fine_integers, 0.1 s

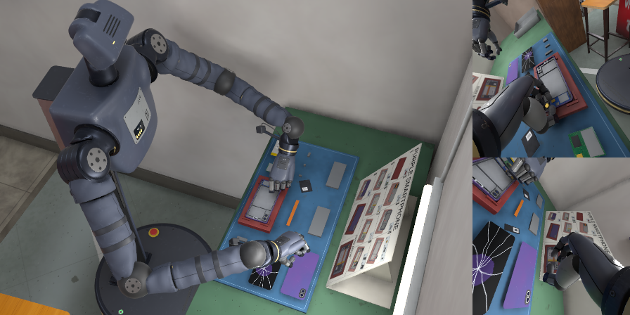R 622 -160 106, 43 5 -90, 32 92 21, 8, tips 17 31 106, 18 63 108, 7 44 74, -9 40 66, -21 39 59. L 491 123 32, -8 1 -100, 5 100 1, 5, tips 17 -32 106, 18 -60 107, 6 -44 67, -10 -42 59, -21 -41 54. Camera 719 -955 1548, -20 60 -78, 96 26 -5
62178,-16016,10564,5074,26549,1855,755,1734,3080,10625,1766,6286,10821,655,4384,7398,-945,3994,6608,-2093,3893,5930,49119,12267,3211,-693,-30627,-115,499,1744,-3226,10642,1812,-6015,10732,639,-4435,6676,-1034,-4203,5941,-2140,-4096,5392

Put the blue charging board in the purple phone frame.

62194,-16013,10550,5074,26552,1854,733,1732,3090,10625,1716,6325,10799,571,4327,7367,-947,4000,6609,-2072,3885,5932,49137,12261,3166,-686,-30629,-117,725,1795,-3032,10639,1812,-6266,10735,639,-4438,6692,-1046,-4205,5935,-2088,-4095,5402
